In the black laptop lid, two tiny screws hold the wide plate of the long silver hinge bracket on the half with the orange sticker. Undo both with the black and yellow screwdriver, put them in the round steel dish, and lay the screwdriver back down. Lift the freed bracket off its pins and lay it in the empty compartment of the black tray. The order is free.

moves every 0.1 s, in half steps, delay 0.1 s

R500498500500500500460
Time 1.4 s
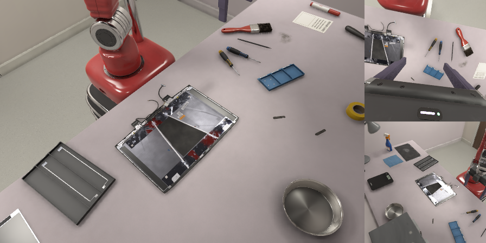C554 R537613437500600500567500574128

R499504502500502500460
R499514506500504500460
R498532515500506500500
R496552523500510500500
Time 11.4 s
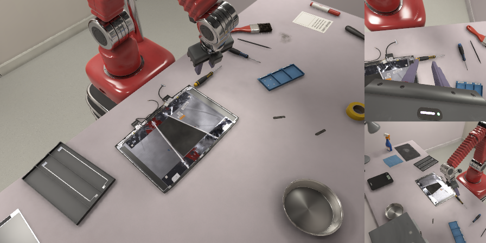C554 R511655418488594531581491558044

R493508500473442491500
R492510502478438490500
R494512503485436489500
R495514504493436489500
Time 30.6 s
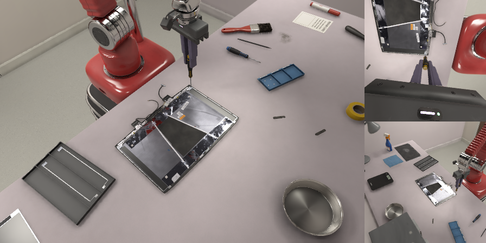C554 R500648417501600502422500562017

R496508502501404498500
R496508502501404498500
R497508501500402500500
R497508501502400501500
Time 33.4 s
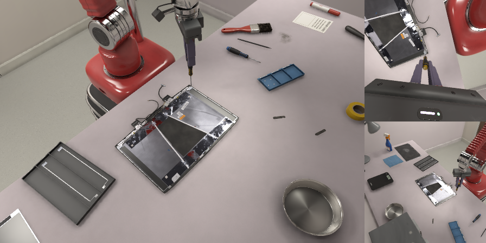C554 R500646417503600501499499600017

R499496497500592500500
R499496497500590500500
R499498497500590500500
R498498499500590500500
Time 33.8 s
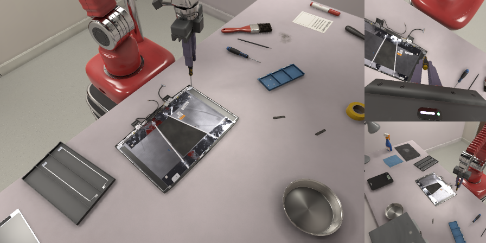C554 R500646416503600499556499583017

R500498500500592500500
R500498500500592500500
R498498499500590500500
R498496499500590500500
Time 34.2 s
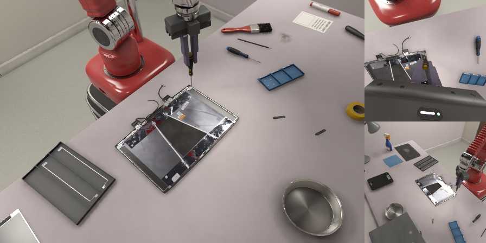C554 R500646416501600497596499529017

R498498499500592500500
R498498499500592500500
R497498501500594500500
R497498501500594500500
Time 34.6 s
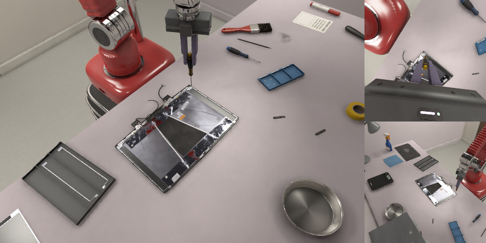C554 R499646416499600497588500452017

R497498501500594500500
R499498502499594502500
R499498502499596502500
R499500502498596499500
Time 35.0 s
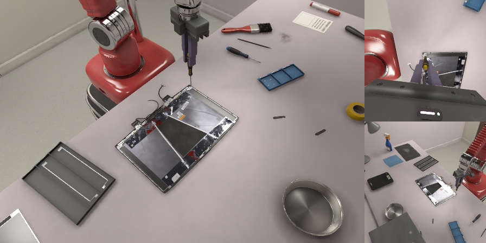C554 R499646416497600499543500410017

R499500502498596499500
R499502502500598500500
R500504500500576500500
R500504500498536499500
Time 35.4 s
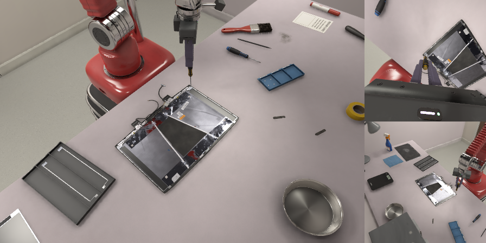C554 R499647416497600501475500403017

R500504500
R499504502500500500500
hold
hold
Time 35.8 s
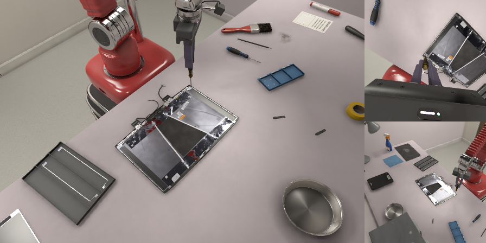C554 R499648416497600500474499403017

hold
hold
hold
hold
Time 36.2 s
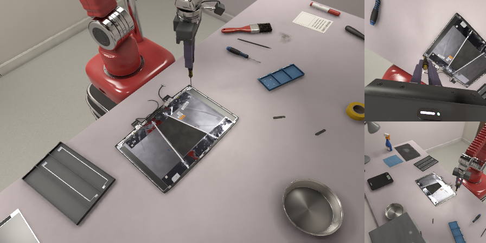C554 R499648416497600500474499403017

R497502501
R497504501
R499508502500494500500
R499508502502458501500
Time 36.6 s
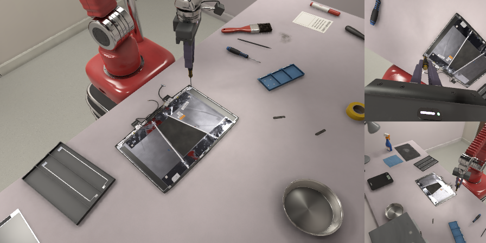C554 R499648416497600500479499402017

R498508499502420501500
R498508499502404501500
R500508500500400500500
R500508500500400500500
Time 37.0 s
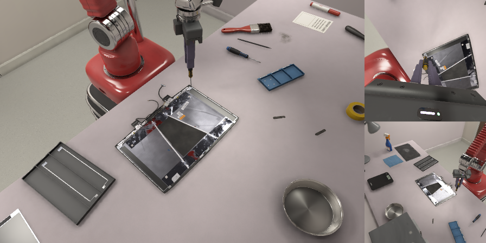C554 R499648416498600498548499412017

R500508500502402501500
R500508500502404501500
R500508500500404500500
R500508500500402500500
